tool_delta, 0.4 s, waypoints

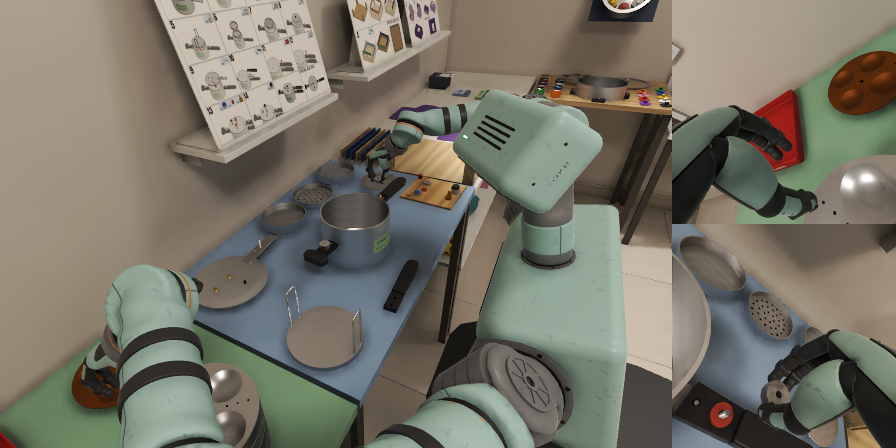R 95 538 1024, 0 100 1, -70 0 71, 19, tips 13 22 104, 20 52 105, 5 54 105. L -309 469 316, 0 100 0, 100 0 -7, 44, tips 12 -11 105, 17 -67 105, 3 -68 105. Base. Camera 685, -3 56 83, 100 5 0

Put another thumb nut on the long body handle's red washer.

R518477498501501481485t500511497i499496499m500494497 L500500500500500500499t500500500i500501500m500500500
